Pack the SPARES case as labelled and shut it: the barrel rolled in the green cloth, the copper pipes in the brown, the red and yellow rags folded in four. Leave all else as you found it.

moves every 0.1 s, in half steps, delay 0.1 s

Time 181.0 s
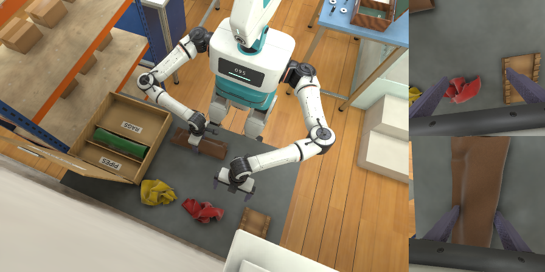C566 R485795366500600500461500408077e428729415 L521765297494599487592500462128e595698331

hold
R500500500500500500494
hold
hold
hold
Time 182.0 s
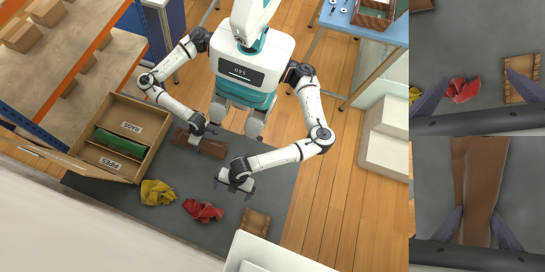C566 R485795366500600500461500408063e428729415 L521765297494599487592500462128e595698331

hold
R500500500500500500490
R500500500500500500490
R500500500500500500490
R500500500500500500490
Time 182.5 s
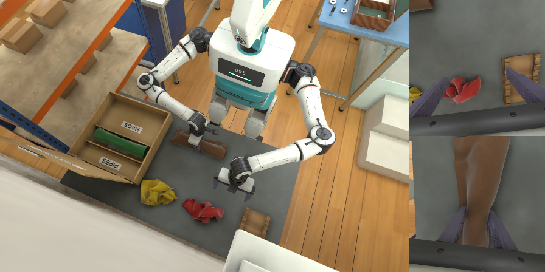C566 R485795366500600500461500408048e428729415 L521765297494599487592500462128e595698331

R500500500500500500490
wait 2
R500500500500500500490
R500500500500500500490
R500500500500500500490
hold
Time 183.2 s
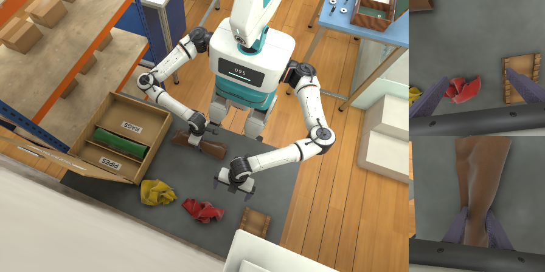C566 R485795366500600500461500408039e428729415 L521765297494599487592500462128e595698331

hold
hold
hold
hold
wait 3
R500496500
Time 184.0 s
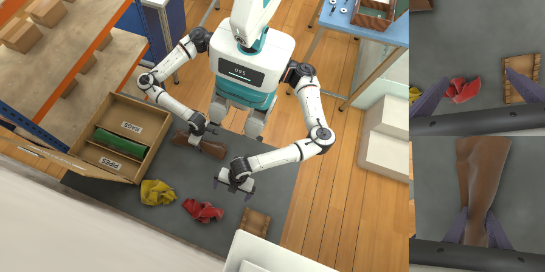C566 R485795366500600500461500408039e428729415 L521765297494599487592500462128e595698331

R500490500
R499486498
R499482498
R500478500500500500490
R500472497500500500490
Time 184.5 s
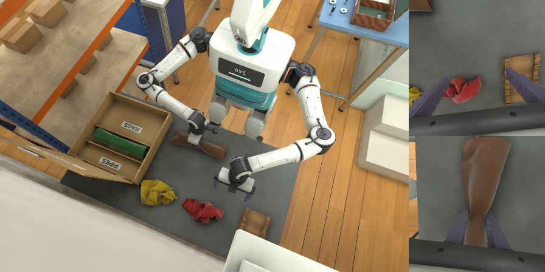C566 R485792366500600500461500408032e428727415 L521765297494599487592500462128e595698331

R500468497500500500490
R499470498500500500490
R499482498500500500472
hold
hold
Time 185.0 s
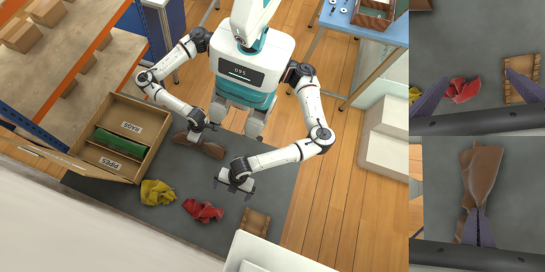C566 R485785365500600500461500408002e427724414 L521765297494599487592500462128e595698331

hold
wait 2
L508510511506500513460
L516520523515502524460
L523524525516502530460
L520524528516502530460
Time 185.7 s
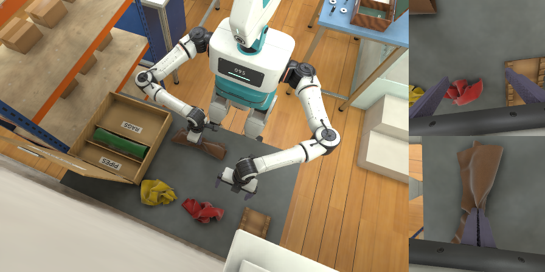C566 R485785365500600500461500408002e427724414 L522767299486599493592510462114e602701331

L518522529516502530460
L520520528516502530460
L521520527517504527460
L520520528517504527460
L520520528516502530468
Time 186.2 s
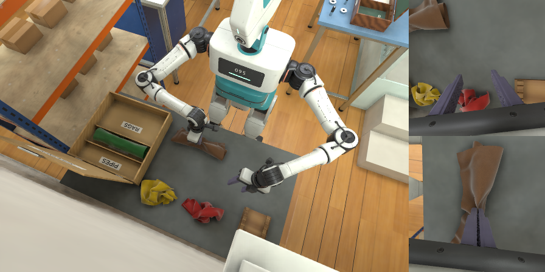C566 R485785365500600500461500408002e427724414 L528773307459591508584541463052e622711335

L521520527516502530500e555526529
L521518527518502529500
L520518528517502527500
L521518527515502528500
L520516525515502528500
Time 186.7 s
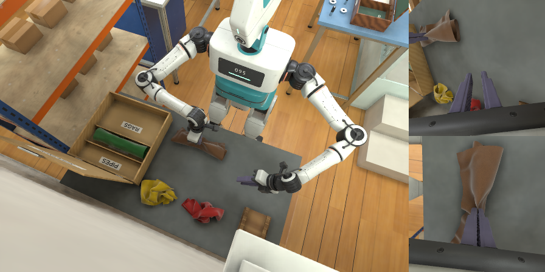C566 R485785365500600500461500408002e427724414 L533778314437574522568567471020e637718343

L517512520513502522500e521532522
L512508516510502517500e515538521
L506506515509502516500e506558523
L511508512508502514500e505572531
L512508506506500508500e506548525
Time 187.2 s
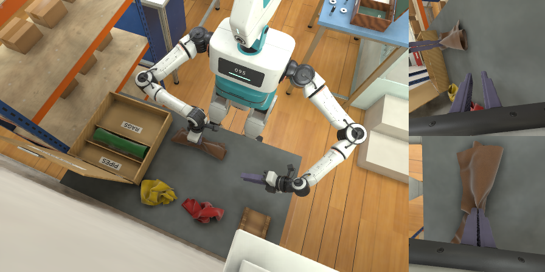C566 R485785365500600500461500408002e427724414 L537781320424557531552582478020e643729350

Le503518510
hold
hold
L500500500
hold
R500496500
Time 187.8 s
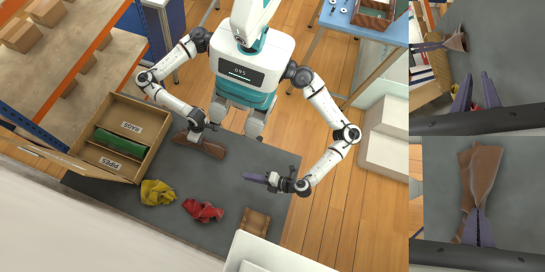C566 R485785365500600500461500408002e427724414 L539782320422553532549585480020e643736353

R500492500
R500490500
R500492500
R500492500
R500492500
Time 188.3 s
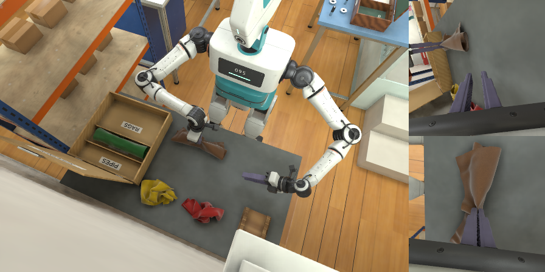C566 R485783365500600500461500408002e427723414 L539782320422553532549585480020e643736353

R501492502
R501492502
hold
hold
hold
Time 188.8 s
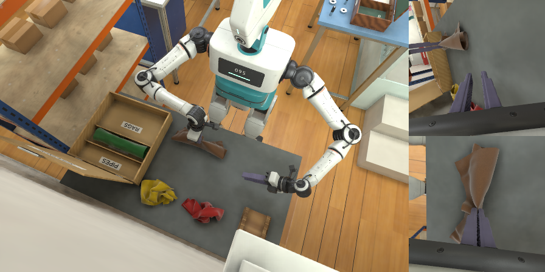C566 R485782365500600500461500408002e427722413 L539782320422553532549585480020e643736353

hold
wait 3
R500506500 L495498506507492493540
R500512500 L488496514515484487540
R501516502 L486494515518482484540
R501516502 L487494516518482484540
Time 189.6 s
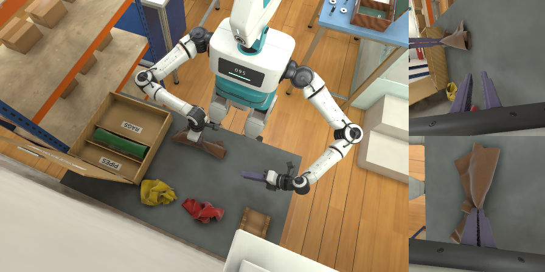C566 R485783365500600500461500408002e427723413 L537781322423556530556582490020e644734353

R500514500 L486494515518482484540
R500514500 L487494516518482484540
R500516503 L487494516518482484540
R500514503500500500540 L488494514518482484540
R500512503500500500540 L486494515518482484540
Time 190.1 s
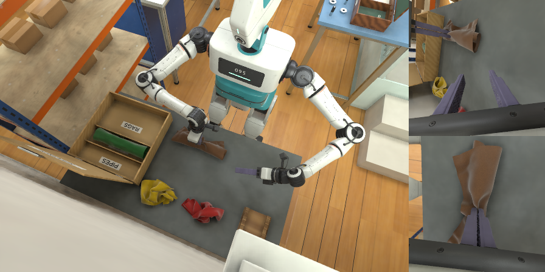C566 R485787365500600499461499408002e427725414 L534780327427562527567572515060e644731352

R500512503502500499540 L486494515518482484540
R500512503503500500540 L487494516517482483527
R500512503503500500540 L487494516518482484500
R500502500500500500539 L487492516518482484500
R500498500499500498540 L487494516518480484500
